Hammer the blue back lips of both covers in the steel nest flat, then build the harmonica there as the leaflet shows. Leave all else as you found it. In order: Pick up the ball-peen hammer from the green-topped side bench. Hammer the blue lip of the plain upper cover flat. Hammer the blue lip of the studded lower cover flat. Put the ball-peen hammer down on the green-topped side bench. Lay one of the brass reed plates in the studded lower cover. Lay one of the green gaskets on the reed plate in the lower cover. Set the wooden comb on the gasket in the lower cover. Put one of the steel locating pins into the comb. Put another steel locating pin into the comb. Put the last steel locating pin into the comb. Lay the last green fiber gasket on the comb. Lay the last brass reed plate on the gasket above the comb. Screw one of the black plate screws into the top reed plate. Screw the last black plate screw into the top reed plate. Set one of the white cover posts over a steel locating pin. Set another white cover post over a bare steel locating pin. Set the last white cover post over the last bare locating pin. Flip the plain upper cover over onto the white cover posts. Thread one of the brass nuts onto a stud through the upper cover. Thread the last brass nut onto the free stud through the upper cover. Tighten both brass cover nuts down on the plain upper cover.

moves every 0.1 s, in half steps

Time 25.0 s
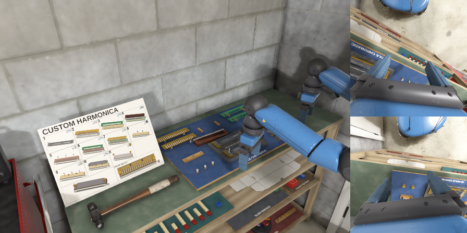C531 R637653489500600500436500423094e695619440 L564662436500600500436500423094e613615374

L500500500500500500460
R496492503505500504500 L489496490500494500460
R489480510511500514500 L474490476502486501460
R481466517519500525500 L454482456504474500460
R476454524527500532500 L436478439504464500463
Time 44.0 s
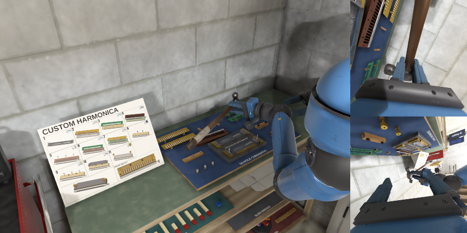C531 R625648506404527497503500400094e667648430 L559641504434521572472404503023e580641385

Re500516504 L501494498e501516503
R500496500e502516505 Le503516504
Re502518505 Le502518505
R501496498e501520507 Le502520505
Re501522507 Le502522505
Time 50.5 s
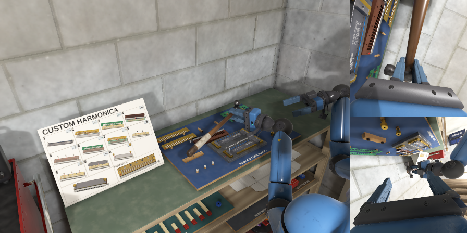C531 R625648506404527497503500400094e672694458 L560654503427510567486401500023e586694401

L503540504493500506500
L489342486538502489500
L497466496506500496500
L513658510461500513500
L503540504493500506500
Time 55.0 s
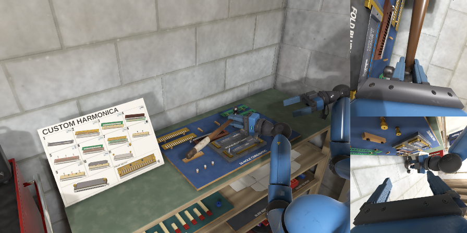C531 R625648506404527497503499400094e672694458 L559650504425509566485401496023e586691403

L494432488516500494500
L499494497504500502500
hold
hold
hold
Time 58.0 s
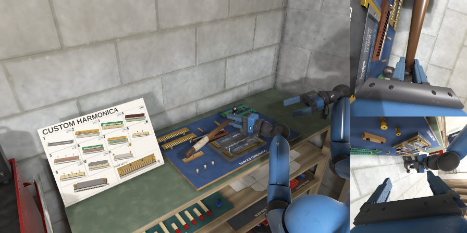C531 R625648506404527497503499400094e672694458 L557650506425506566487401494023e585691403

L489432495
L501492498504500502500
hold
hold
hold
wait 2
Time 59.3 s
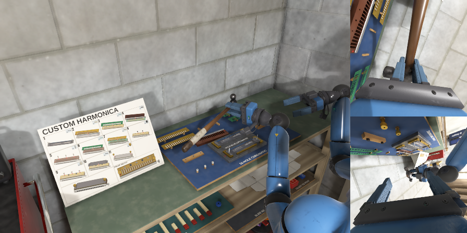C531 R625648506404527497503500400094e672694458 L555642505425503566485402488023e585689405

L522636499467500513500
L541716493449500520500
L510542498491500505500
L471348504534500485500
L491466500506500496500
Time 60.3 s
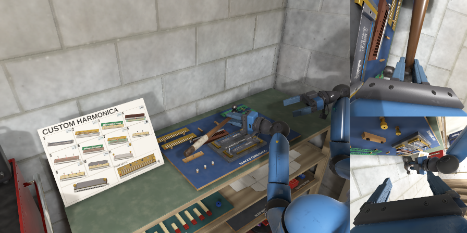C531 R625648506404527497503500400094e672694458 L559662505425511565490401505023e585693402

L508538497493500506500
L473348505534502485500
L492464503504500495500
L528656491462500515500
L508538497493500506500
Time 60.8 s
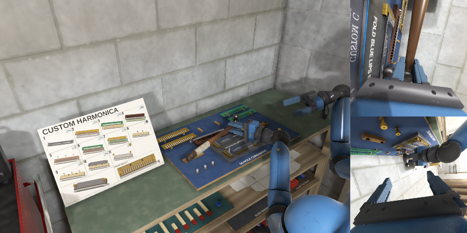C531 R625648506404527497503500400094e672694458 L560667505424510564494401508023e586697398

L473348505535500486500
L493464501504500495500
L530658492462500515500
L508540497493500506500
L471348504535502486500
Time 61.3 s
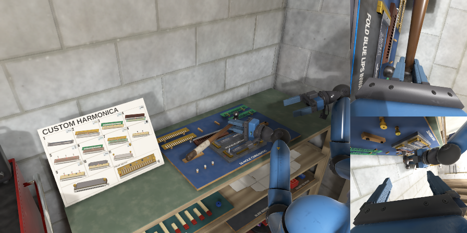C531 R625648506404527497503500400094e672694458 L558658505424507565490400500023e585697399

L493466501504500495500
L530656492462500515500
L510538498493500506500
L471348504536500484500
L493466501506500496500
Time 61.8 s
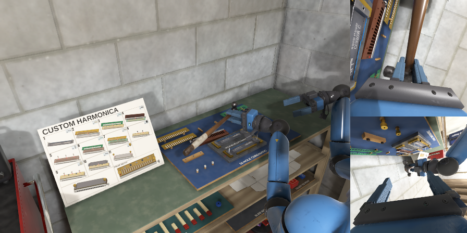C531 R625648506404527497503500400094e672694458 L557652506425507565488401496023e585692402

L530656492462500515500
L508540497492500507500
L471348504535502486500
L493466501504500495500
L530656492462500515500
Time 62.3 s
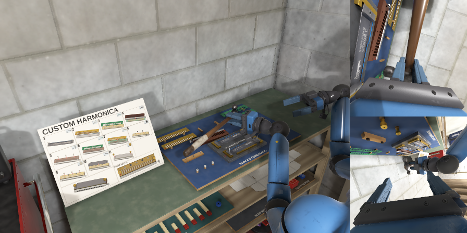C531 R625648506404527497503500400094e672694458 L559662505424511565491401505023e585693402

L510540498493500506500
L469324505542500482500
L465322503539500483500
L486432498
L501494498504500502500
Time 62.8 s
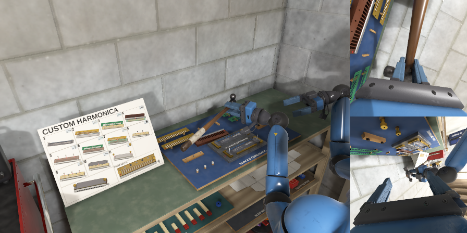C531 R625648506404527497503500400094e672694458 L555642506425504566484402488023e584688405

hold
hold
hold
hold
L507496490500500500500
L516518485494500499500
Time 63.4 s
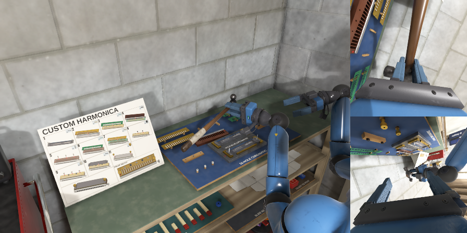C531 R625648506404527497503500400094e672694458 L555642505425504566484402487023e585689405

L529636494466500511500
L533716500449500520500
L504544500491500505500
L479346497535502486500
L494464499506500496500
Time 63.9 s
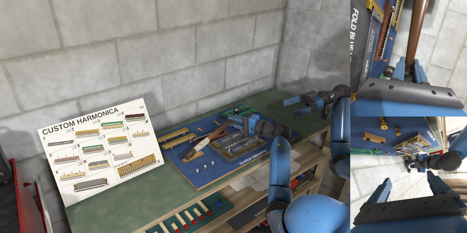C531 R625648506404527497503499400094e672694458 L558652504425508566486401496023e586693402

L522656499462500515500
L506542501493500506500
L479348497536500484500
L491462500504500495500
L522656499461500517500
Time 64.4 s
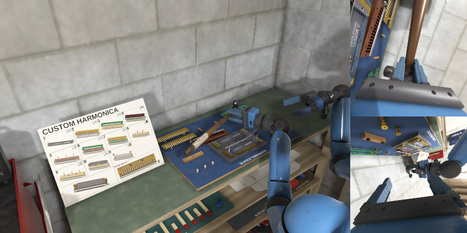C531 R625648506404527497503500400094e672694458 L559655504425510565486401500023e586693402

L507542499492500507500
L481346498536502484500
L493464501506500496500
L522656499462500515500
L507542499493500506500
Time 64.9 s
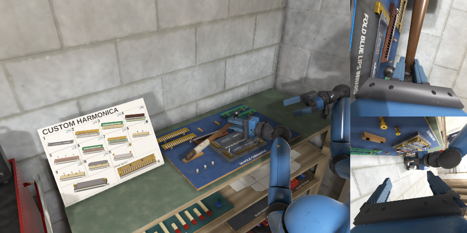C531 R625648506404527497503500400094e672694458 L560668504424512564492401509023e586697398

L480346495536500484500
L494464499504500495500
L522658499462500515500
L506540501493500506500
L479346497535502486500
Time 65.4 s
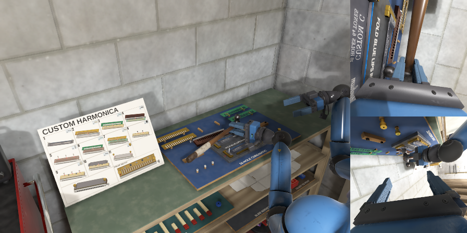C531 R625648506404527497503500400094e672694458 L560664504424510565491401505023e586697399

L493464501504500495500
L522658499462500515500
L507540499492500507500
L480346495537500487500
L494464499506500496500
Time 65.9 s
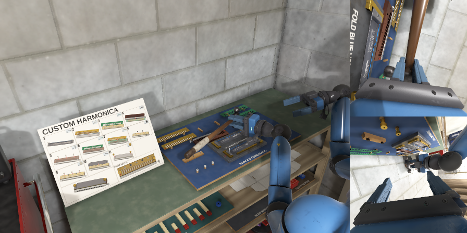C531 R625648506404527497503499400094e672694458 L558652504425508566486401496023e586693402

L522658499462500515500
L506542501493500506500
L481346498536500484500
L494464499506500496500
L522658499462500515500
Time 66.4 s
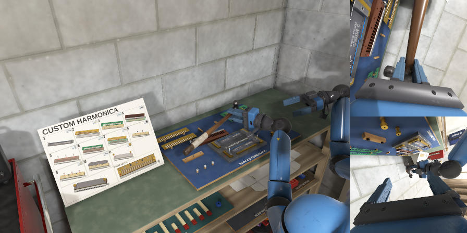C531 R625648506404527497503499400094e672694458 L558649504425508566485401495023e586693401

L506542501492500507500
L478322496541500484500
L473322496539500483500
L490430493516500494500
hold
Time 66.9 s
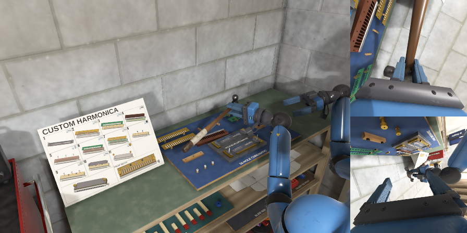C531 R625648506404527497503500400094e672694458 L557642504425506566482402489023e586689405

hold
hold
hold
hold
L500498500499502497500
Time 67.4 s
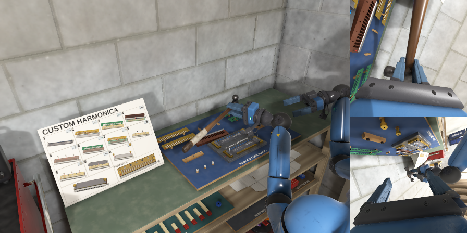C531 R625648506404527497503500400094e672694458 L557642504425505566483402488023e586689404

L504522502490502498500
L518636504464500510500
L529716505447500519500
L504542500491500505500
L482346496535502483500
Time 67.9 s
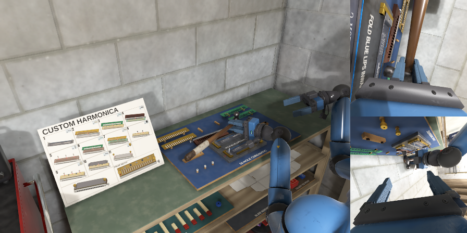C531 R625648506404527497503500400094e672694458 L559659504425513565486401503023e586696399

L494466499504500495500
L521654499464498516500
L506538501495500506500
L482346496535502483500
L494464499504500495500
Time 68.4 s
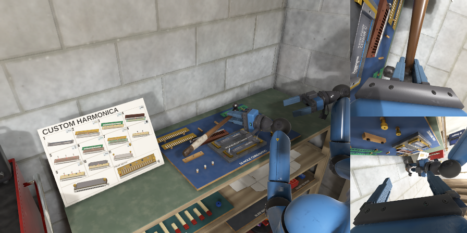C531 R625648506404527497503499400094e672694458 L558653504426512566483401499023e585692402

L520654500464500516500
L504540500492500507500
L482346496535502483500
L494464499504500495500
L520654500464498516500
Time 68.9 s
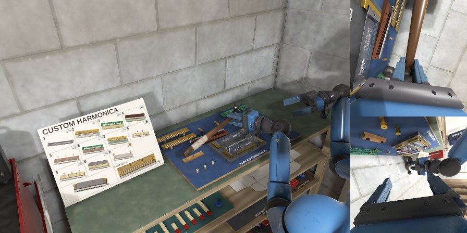C531 R625648506404527497503500400094e672694458 L558655504426514565484401503023e585692402

L506540501493500506500
L482346496535502483500
L494464499504500495500
L520658500463500518500
L506542501494500508500
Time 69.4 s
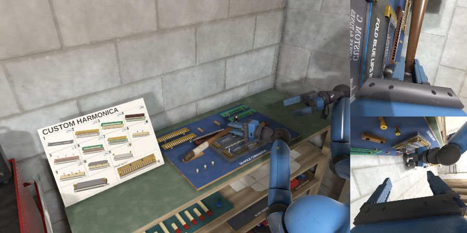C531 R625648506404527497503500400094e672694458 L560668504424514564490401510023e586696399

L482346496536500484500
L494466499506500496500
L521656499462500515500
L507540499493500506500
L482346496536502484500
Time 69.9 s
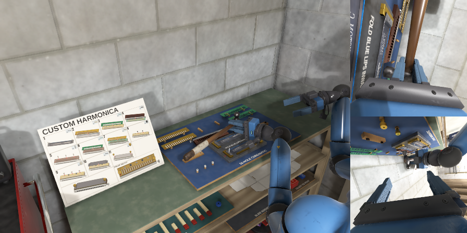C531 R625648506404527497503500400094e672694458 L560665504425514564488401507023e586696399

L493466501504500495500
L520658500462500515500
L506540501492500507500
L482346496535500486500
L494466499506500496500
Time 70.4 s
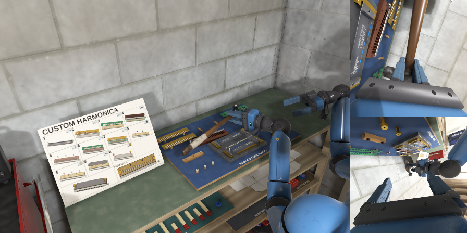C531 R625648506404527497503499400094e672694458 L558650504426511566483402497023e585692403

L521656499464500516500
L507538499493500506500
L479322497540502481500
L476322495540500481500
L491432491
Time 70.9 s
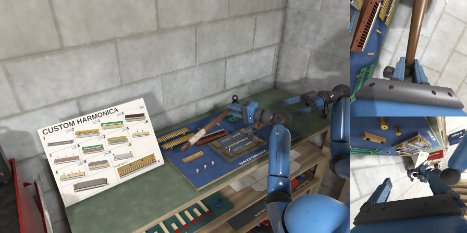C531 R625648506404527497503500400094e672694458 L557643504426510567479403492023e585688405

L499492497
hold
hold
hold
hold
L500498500
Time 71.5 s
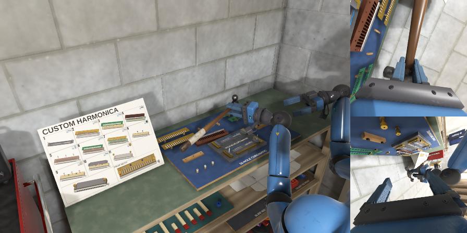C531 R625648506404527497503500400094e672694458 L557642504426509566480403490023e585688405

L501522503496500505500
L517636506470500517500
L529716505450500525500
L506544501491500505500
L482348496534502480500
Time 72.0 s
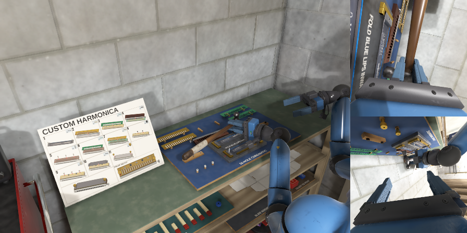C531 R625648506404527497503500400094e672694458 L559659505425511565487401502023e585696399

L494464499504500495500
L521654499463500518500
L506540501495500506500
L481348498535500481500
L494464499504500495500
